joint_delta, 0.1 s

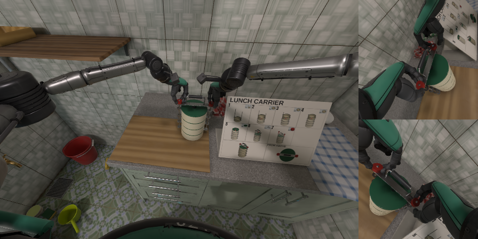R joints 111 29 -123 93 -108 46 -115, 567 -74 1139, 0 0 -100, 98 18 0, 24, tips 11 28 123, 24 69 125, 5 65 123, -10 42 57, -22 40 52. L joints 83 39 -86 85 83 -53 4, 567 79 1142, -1 -1 -100, -73 68 0, 18, tips 15 -29 124, 23 -61 126, 6 -63 125, -11 -43 56, -22 -42 51. Torso joints 443. Base. Head 8 45. Camera 81 11 1506, 70 10 -71, 14 -99 0

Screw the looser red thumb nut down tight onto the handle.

R480534521479604425243501t500501500i500500500m500501500r500500500l500500500 L500498500500500500500485t501485496i499506498m500503500r500500500l500500500 B500500500
